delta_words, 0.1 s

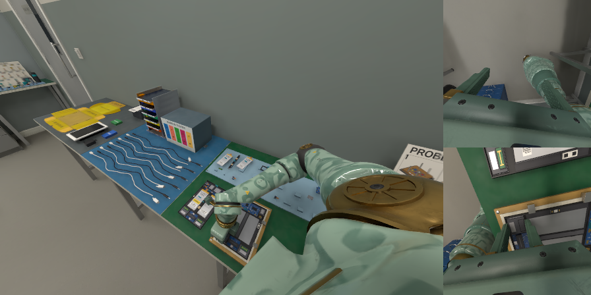R 8 603 232, -5 100 -1, 52 4 85, 33. L -480 367 -119, 0 100 0, 79 0 62, 110. Base. Camera 1528, 0 62 78, 100 0 0

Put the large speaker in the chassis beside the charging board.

R down 1 tipaway 0 open 4 L right 0 B500500500
